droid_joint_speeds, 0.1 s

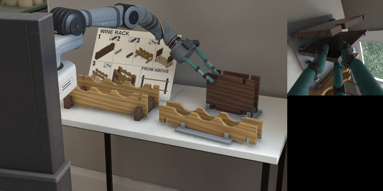R joints 14 13 87 35 139 -75 15, 598 -493 145, -22 -78 -59, 31 -63 71, 31. Torso joints 856. Base. Camera -1254 -669 786, 90 23 -36, 24 -97 -1

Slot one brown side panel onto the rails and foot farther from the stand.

[0.02, -0.03, 0.02, -0.05, 0.02, -0.02, -0.02, 1.00, 0.000, 0.000, 0.000, 0.00]
